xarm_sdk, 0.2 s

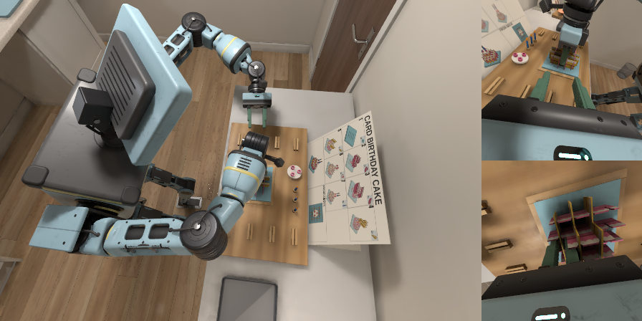R 494 64 66, 1 -1 -100, 0 -100 1, 13. L 485 224 140, 10 -92 -38, -99 -11 -1, 44. Base. Camera 501 -273 898, -7 41 -91, 99 12 -3
right.set_servo_cartesian([493.9, 64.4, 65.7, 179.7, -0.5, -0.1])
right.set_gripper_position(99)
left.set_servo_cartesian([484.9, 224.1, 140.3, -179.1, -67.7, -84.6])
left.set_gripper_position(341)
base.move(0.0, 0.0, 0.0)

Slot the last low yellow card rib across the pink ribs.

right.set_servo_cartesian([493.9, 64.4, 76.7, 179.7, -0.5, -0.1])
left.set_servo_cartesian([485.1, 224.2, 140.2, -179.3, -67.7, -84.5])
